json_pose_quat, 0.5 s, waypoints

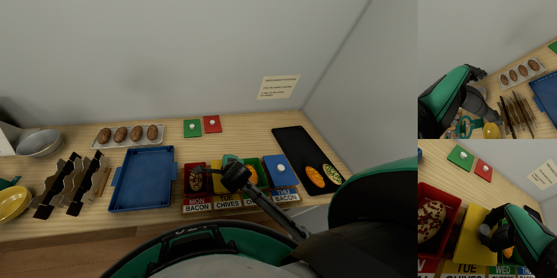R 311 -135 85, -1 0 -100, 94 -35 -1, 21, tips 15 32 123, 24 69 125, 5 66 124, -10 43 56, -22 42 51. L 445 400 484, -1 0 -100, -100 0 1, 96, tips 15 12 123, 21 -106 124, 4 -106 125, -13 -107 122, -28 -104 102. Base. Head -12 50. Camera 80 -16 609, 62 -13 -77, -21 -98 0
{"right": {"position": [0.311, -0.135, 0.085], "rotation": [0.004, -0.821, -0.571, 0.003], "gripper": 0.021, "thumb": [0.015, 0.032, 0.123], "index": [0.024, 0.069, 0.125], "middle": [0.005, 0.066, 0.124], "ring": [-0.010, 0.043, 0.056], "little": [-0.022, 0.042, 0.051]}, "left": {"position": [0.445, 0.400, 0.484], "rotation": [0.005, 0.707, -0.707, -0.004], "gripper": 0.096, "thumb": [0.015, 0.012, 0.123], "index": [0.021, -0.106, 0.124], "middle": [0.004, -0.106, 0.125], "ring": [-0.013, -0.107, 0.122], "little": [-0.028, -0.104, 0.102]}, "base": [0.000, 0.000, 0.000], "head": [-0.209, 0.874]}

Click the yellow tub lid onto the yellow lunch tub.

{"right": {"position": [0.310, -0.135, 0.083], "gripper": 0.006, "thumb": [0.016, 0.046, 0.119], "index": [0.023, 0.062, 0.124], "middle": [0.006, 0.060, 0.122], "ring": [-0.011, 0.043, 0.056], "little": [-0.021, 0.041, 0.051]}}
